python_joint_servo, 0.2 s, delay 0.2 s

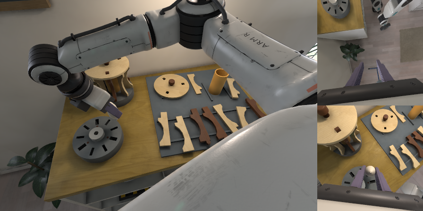R joints 96 10 -102 87 84 -96 141, 484 -72 127, 14 -31 -94, -90 -43 1, 35. L joints 107 73 -88 97 97 -108 98, 420 430 259, 0 0 -100, -96 29 0, 49. Torso joints 378. Base. Head -32 50. Camera 135 -41 533, 54 -34 -77, -53 -85 0
right.servo_j([1.674, 0.167, -1.774, 1.520, 1.466, -1.670, 2.461])
right.gripper.move(0.035)
left.servo_j([1.865, 1.283, -1.531, 1.699, 1.696, -1.877, 1.714])
left.gripper.move(0.049)
torso.move(0.378)
base.move(0.000, 0.000, 0.000)
head.move(-0.562, 0.874)

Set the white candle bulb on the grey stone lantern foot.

right.servo_j([1.642, -0.069, -1.764, 1.292, 1.477, -1.674, 2.469])
right.gripper.move(0.033)
left.servo_j([1.864, 1.283, -1.531, 1.700, 1.696, -1.875, 1.714])
